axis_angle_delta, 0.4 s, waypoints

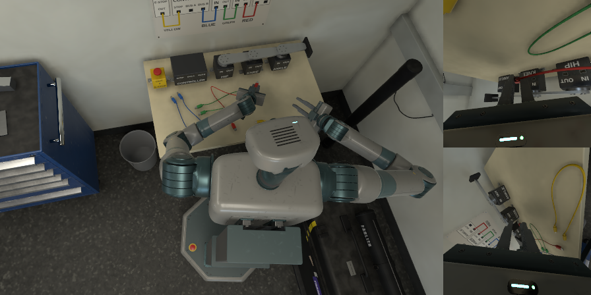R 543 -257 163, 74 44 -51, -66 37 -65, 24. L 668 -78 73, 74 -29 -60, 28 95 -12, 15. Base. Camera -160 185 1395, 35 -7 -93, 2 -100 8

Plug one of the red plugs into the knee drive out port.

right position: 0.0 0.0 0.0
left position: 5.5 -3.2 -2.0; rotation: 0.23 -0.01 0.97 28.1; gripper: 0.0
base: 0.0 0.0 0.0
